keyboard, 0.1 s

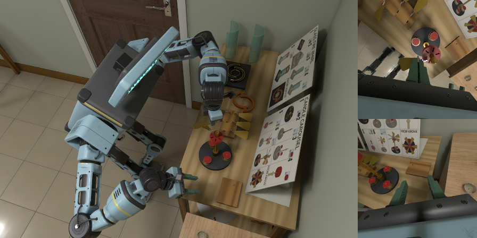R -15 1157 450, 80 60 10, 13 -1 -99, 49. L 66 1068 697, 0 100 0, 22 0 -98, 2. Base. Camera 1311, -6 83 56, 100 7 0

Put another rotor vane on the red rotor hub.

L> a3 r1 s5 x2
